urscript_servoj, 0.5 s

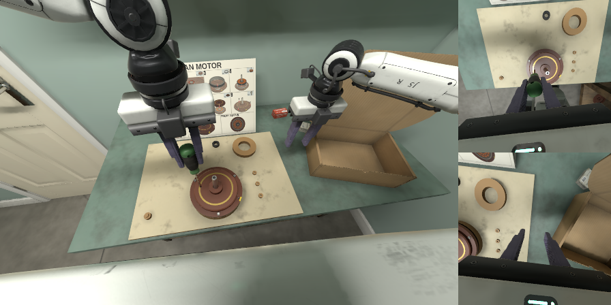R joints 87 55 -88 104 -92 90 -131, 456 -267 131, 1 0 -100, 1 -100 0, 50. L joints 134 21 -117 116 126 -69 85, 345 65 238, 0 0 -100, 13 -99 0, 32. Torso joints 392. Base. Camera 143 -7 532, 58 -5 -81, -9 -100 0
servoj([1.5271, 0.9542, -1.5387, 1.8211, -1.6013, 1.5704, -2.2820]) # right
rq_move(155) # right
servoj([2.3403, 0.3733, -2.0362, 2.0199, 2.1973, -1.1960, 1.4852]) # left
rq_move(190) # left
set_torso([0.392])
set_base([0.000, 0.000, 0.0000])

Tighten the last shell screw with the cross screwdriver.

servoj([2.4244, 0.3388, -2.2265, 1.9634, 2.2768, -1.0961, 2.3897]) # left
rq_move(210) # left
